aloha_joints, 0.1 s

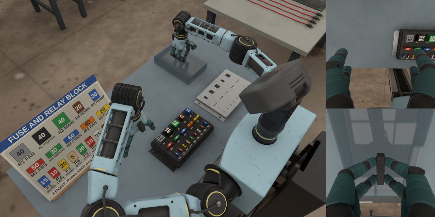R joints 83 33 -75 42 -102 93 99, 622 -345 67, 0 0 -100, 1 100 0, 8, tips 19 -12 130, 19 12 130, -19 12 131, -19 -13 130. L joints 121 57 -92 117 -64 103 -27, 379 202 254, 0 0 -100, 0 -100 0, 112, tips 19 66 131, 19 -66 131, -19 -66 131, -19 66 131. Torso joints 696. Base. Camera 19 456 1026, 39 -43 -82, -75 -66 -2
[2.119, 0.995, -1.611, 2.039, -1.109, 1.803, -0.477, 1.00, 0.019, 0.066, 0.131, 0.019, -0.066, 0.131, -0.019, -0.066, 0.131, -0.019, 0.066, 0.131, 1.445, 0.571, -1.306, 0.733, -1.788, 1.621, 1.726, 0.07, 0.019, -0.012, 0.130, 0.019, 0.012, 0.130, -0.019, 0.012, 0.131, -0.019, -0.013, 0.130, 0.696, 0.000, 0.000, 0.000]

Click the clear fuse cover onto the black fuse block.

[2.119, 0.997, -1.611, 2.041, -1.108, 1.803, -0.476, 1.00, 0.019, 0.066, 0.131, 0.019, -0.066, 0.131, -0.019, -0.066, 0.131, -0.019, 0.066, 0.131, 1.475, 0.573, -1.305, 0.740, -1.784, 1.654, 1.670, 0.00, 0.019, 0.012, 0.116, 0.019, -0.022, 0.108, -0.019, -0.024, 0.107, -0.019, 0.021, 0.109, 0.696, 0.000, 0.000, 0.000]
